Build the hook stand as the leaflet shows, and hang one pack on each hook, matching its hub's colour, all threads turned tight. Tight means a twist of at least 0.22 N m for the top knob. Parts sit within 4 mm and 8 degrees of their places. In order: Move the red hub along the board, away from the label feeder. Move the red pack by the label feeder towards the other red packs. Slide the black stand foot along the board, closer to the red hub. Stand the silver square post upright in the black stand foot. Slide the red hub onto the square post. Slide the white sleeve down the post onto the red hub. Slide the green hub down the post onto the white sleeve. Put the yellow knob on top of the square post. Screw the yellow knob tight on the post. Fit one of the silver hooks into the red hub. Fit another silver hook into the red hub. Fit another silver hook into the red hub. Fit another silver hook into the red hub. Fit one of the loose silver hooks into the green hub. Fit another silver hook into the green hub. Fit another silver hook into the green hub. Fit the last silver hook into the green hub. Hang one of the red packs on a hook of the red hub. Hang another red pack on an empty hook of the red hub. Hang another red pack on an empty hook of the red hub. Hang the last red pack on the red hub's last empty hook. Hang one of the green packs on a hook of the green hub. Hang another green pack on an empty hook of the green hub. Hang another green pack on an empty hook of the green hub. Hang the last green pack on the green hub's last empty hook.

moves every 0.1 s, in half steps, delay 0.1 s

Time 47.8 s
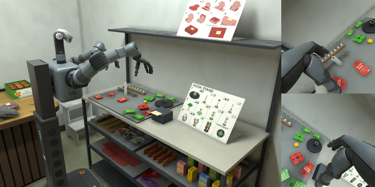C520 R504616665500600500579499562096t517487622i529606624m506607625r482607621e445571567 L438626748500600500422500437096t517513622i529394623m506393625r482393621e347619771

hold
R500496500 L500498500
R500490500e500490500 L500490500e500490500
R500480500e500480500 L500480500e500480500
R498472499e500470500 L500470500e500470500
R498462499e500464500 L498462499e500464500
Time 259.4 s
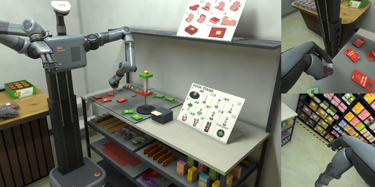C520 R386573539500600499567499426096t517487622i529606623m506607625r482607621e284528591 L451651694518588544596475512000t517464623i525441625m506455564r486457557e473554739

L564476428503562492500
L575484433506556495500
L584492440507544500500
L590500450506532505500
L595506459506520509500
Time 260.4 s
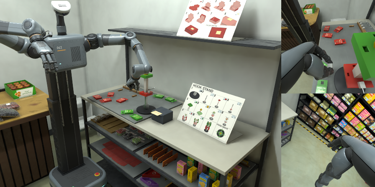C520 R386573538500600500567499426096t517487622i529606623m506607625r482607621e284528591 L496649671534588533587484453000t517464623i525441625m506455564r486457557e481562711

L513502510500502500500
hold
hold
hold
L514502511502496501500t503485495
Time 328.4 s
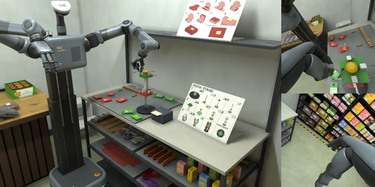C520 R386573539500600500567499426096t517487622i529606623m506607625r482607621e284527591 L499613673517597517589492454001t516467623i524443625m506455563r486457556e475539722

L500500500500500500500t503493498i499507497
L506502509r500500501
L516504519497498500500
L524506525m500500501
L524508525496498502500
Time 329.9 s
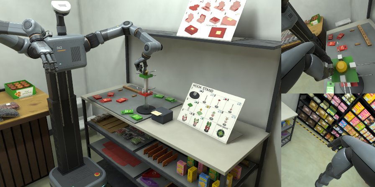C520 R386573539500600500567499426096t517487622i529606623m506607625r482607621e284527591 L504617678516598515589492456002t517467623i524442625m506455564r486457557e475541724

hold
hold
L500510500t501496499i500504499
L500520500500498500500t499500500i500501500
L500516500t500501500i500499500
L500508500t500502500i500499500
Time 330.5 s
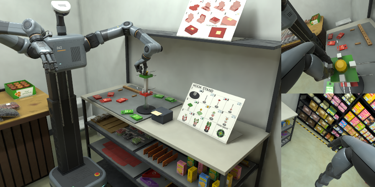C520 R386573538500600500567499426096t517487622i529606623m506607625r482607621e284527591 L504620678516598515590492456004t516468624i525442625m506455564r486457557e476542724

Lt501502500i500498500
L498500499t500503500i500496500
L494486495t500508500i501489500m500501504r500501503
L487472488t500513500i502481499m500501507r500501505
L477470478t501516500i502482500m500501508r500501505
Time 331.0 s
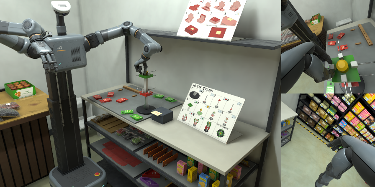C520 R386573539500600500567499426096t517487622i529606623m506607625r482607621e284527591 L503617676516598515590492456016t516476624i525431625m506456568r487458559e475542724

L469476472t501518500i502483500r500501505
L463480470t500518500i501484501m500500504r500501504
L459482467500502500500i501488500r500501504
L444490461498508499500e499486484
L424500458497512498500e498484483
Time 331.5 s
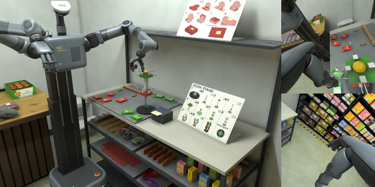C520 R386573538500600500567499426096t517487622i529606623m506607625r482607621e284527591 L492612667517598514588491454050t517499624i528409625m506456574r487459566e475539721

L406514465497516498500
L398524476497518498500
L397532491497518498500
L398538504497514498500
L400542513498510499500
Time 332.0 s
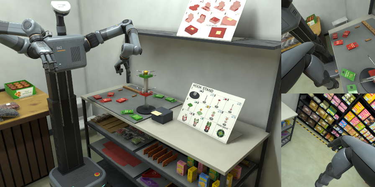C520 R385573538500600500567499426096t517487622i529606623m506607625r482607621e284527591 L465619662522597509580487441051t517499624i528408625m506456575r487459566e475538718

L403544520499508502500
L410544528497508518500e504512498
L413544533495508536500
L419546542493504552500
L424548548491500563500
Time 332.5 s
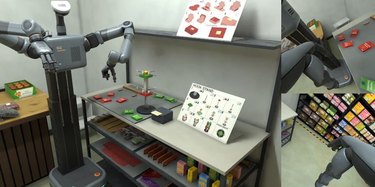C520 R385573538501600500567499426096t517487622i529606623m506607625r482607621e284527591 L439631669501600504577502436051t517499624i528408625m506456575r487459566e477543720

L428548553487496568500
L431548559484490568500
L436546562483482567500
L438546566483476567500
L443546570481470563500
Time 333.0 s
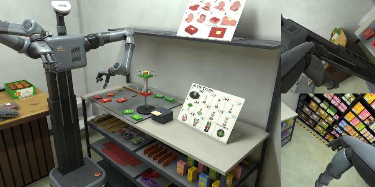C520 R386573538501600500567499426096t517487622i529606623m506607625r482607621e284527591 L419643684443581487570540442051t517499624i528408625m506456575r487459566e475556735

L448544573480464557500
L452544579481458553500
Re500500500 L455544584481452548500e477548548
L457542588482444541500
L460542590483438532500
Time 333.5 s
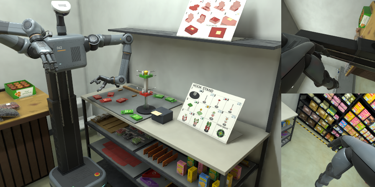C520 R386573538501600500567499426096t517487622i529606623m506607625r482607621e284527591 L405654705427542446566565461051t517499624i528408625m506456575r487459566e469568748

L464542593486434522500e465552547
L467540595492432511500
L470540597500430500500
L474540595507430490500
L482540591516434479500
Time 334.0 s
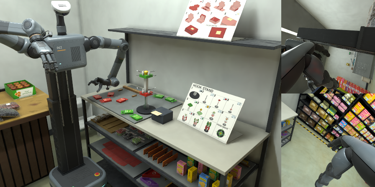C520 R386573539500600500567499426096t517487622i529606623m506607625r482607621e284527591 L399665729472533410573568502051t517499624i528408625m506456575r487459566e459581760

L487540588523438472500
L491542583533446465500
L494544575541456461500e469498529
L499548562547468460500
L504552548549478464500
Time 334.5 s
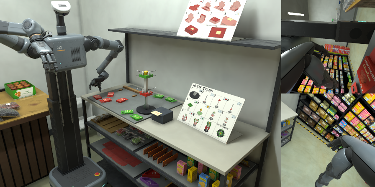C520 R385573539501600500567499426096t517487622i529606623m506607625r482607621e284528591 L398678751527559424578534553051t517499624i528408625m506456575r487459566e448583769

L506544529541488475500
L502530514528494486500
L500516503
hold
hold
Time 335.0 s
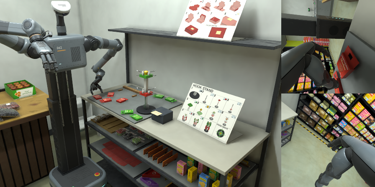C520 R386573538500600500567499426096t517487622i529606623m506607625r482607621e284527591 L400685755539569440577511563051t517499624i528408625m506456575r487459566e447582770

hold
L501516498t500496500i499506500
L501532498501502498500
L500538500t500496500
L499536502500500500500t500496500i499505500
L500532500t500496500i499505500
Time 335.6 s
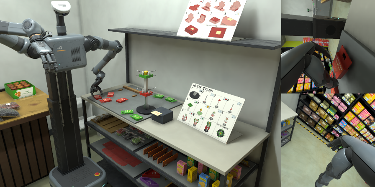C520 R386573538500600500567499426096t517487622i529606623m506607625r482607621e284527591 L400691755539569439578510562044t517496624i527414625m506456575r487459566e445587770

L501526498i499505500
L500514500t500497500i499505500
Li499505500
L501502498500500500500
Lt502497500i500505500
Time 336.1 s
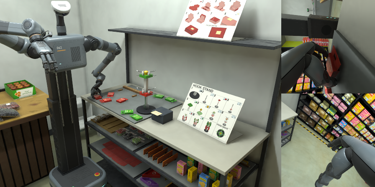C520 R385573538501600500567499426096t517487622i529606623m506607625r482607621e284527591 L399696755539569439578511562039t515493624i527419625m506456575r487459566e444590770

hold
Lt502496500i500505500
L503500500
L502484501t501496500e511490496
L502466501t501499500i500501500
L501456498500500503500t500495500i500504499m500500499r500500499
L508454496498500509500t500491500i499508499m500500497r500500497
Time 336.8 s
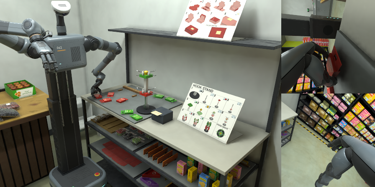C520 R386573539500600499567499426096t517487622i529606623m506607625r482607621e284527591 L400692755539569439578511562035t516491624i526422625m506456575r487459566e446588770

L538458489491504528500t500489499i499510498
L573464479487510548500m500500497r500500497
L599476474485510554500t501489499i499511498m500500497r500500497
L611486471485504554500i499511499m500500497
L614492468489498549500t502489500m500500497r500500497
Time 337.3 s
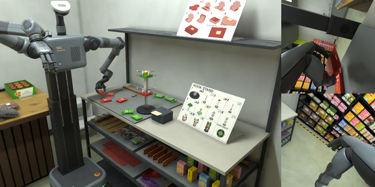C520 R386573538501600500567499426096t517487622i529606623m506607625r482607621e284527591 L415682750511573432571542556033t515489623i526423625m506456570r487459562e455577765

L614494468494492545500
L611494468499488544500m500500497r500499497e521522476
L609494467502484544500e519520474
L612494466507478540500e516514479
L613494469512476541500m500500497r500499498
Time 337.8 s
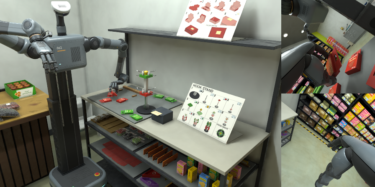C520 R385573539501600500567499426096t517487622i529606623m506607625r482607621e284527591 L445680742488571431541567561033t515489624i526423625m506456566r487458558e460581759

L611494468515474541500
L608494468519472539500
L610492470523470540500
L610490470525470541500
L611490468526470539500
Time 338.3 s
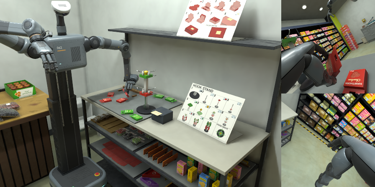C520 R386573539501600500567499426096t517487622i529606623m506607625r482607621e284527591 L475678734477575438498563578033t515489624i526423625m506456563r486457556e464580754

L611490468529470539500e520486480
L610490470529470539500e520488477
L610488470529470539500e518490476
L608486468527470537500
L608484466525470536500
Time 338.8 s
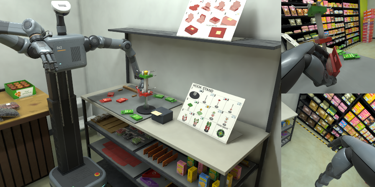C520 R386573538500600499567499426096t517487622i529606623m506607625r482607621e284527591 L504675726463578450457534584033t515489624i526423625m506456563r486457556e468578748

L606484464524472535500
L605484463524472535500
L601482458521470536500
L591478455516470532500
L556480455510478523500
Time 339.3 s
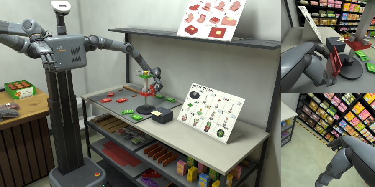C520 R386573539500600500567499426096t517487622i529606623m506607625r482607621e284527591 L532670715450573453430498572033t515489624i526423625m506456563r486457556e472587737

L521486461505486514500e505484496
L501492478e504480508
L496496495502498501500
hold
hold
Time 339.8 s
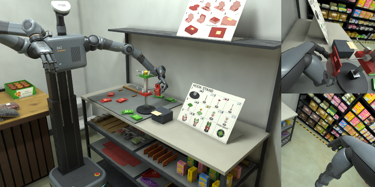C520 R385573539501600500567499426096t517487622i529606623m506607625r482607621e284527591 L537667709448571452425489565033t515489624i526423625m506456563r486457556e473584737

hold
hold
L488502489499500502500
L477504478500498503500
L471504471500498503500
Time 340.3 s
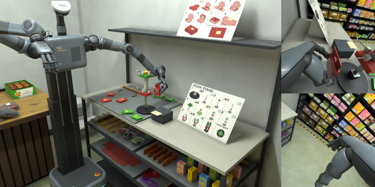C520 R386573538500600500567499426096t517487622i529606623m506607625r482607621e284527591 L535668707448570451425488565033t515489624i526423625m506456563r486457556e473580738

L468506469
L468508466
L468508469502500501500
L475510477
L482512484
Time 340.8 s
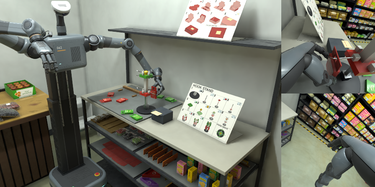C520 R386573538500600500567499426096t517487622i529606623m506607625r482607621e284527591 L527670699447570452424487564033t515489624i526423625m506456563r486457556e473573741

L489508492
hold
hold
hold
hold
